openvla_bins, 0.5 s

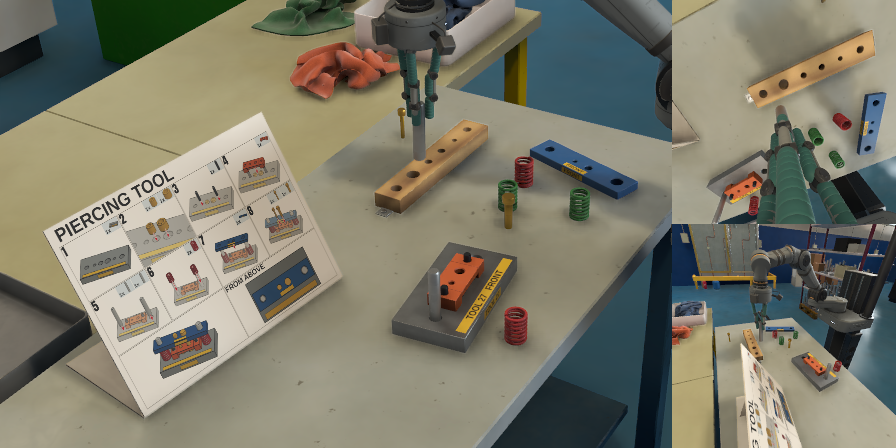R 143 -192 1908, 8 83 56, 30 -55 78, 21. Base. Camera 1081, -8 -83 -55

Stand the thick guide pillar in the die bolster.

155 182 65 127 111 116 20 128 128 128
